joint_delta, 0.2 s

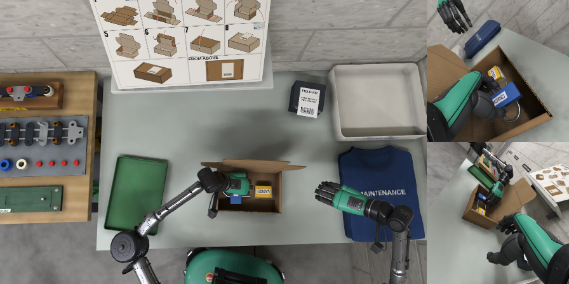R joints 74 45 -31 92 100 -87 -48, 562 -167 167, 16 20 -97, 9 97 21, 60, tips 15 9 124, 21 84 125, 4 85 125, -13 85 122, -28 87 109. L joints 84 52 -62 99 102 -74 -38, 529 130 59, -1 0 -100, -17 99 0, 35, tips 15 -18 125, 21 -68 125, 4 -67 126, -13 -66 122, -28 -64 109. Torso joints 155. Base. Camera 458 203 1211, 20 5 -98, 22 -98 0

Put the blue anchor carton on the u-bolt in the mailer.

R501501501502501499501501t500500500i500500500m500500500r500500500 L477506493506489525489485t499483497i500509498m500505499r500503499l500500500 B500500500
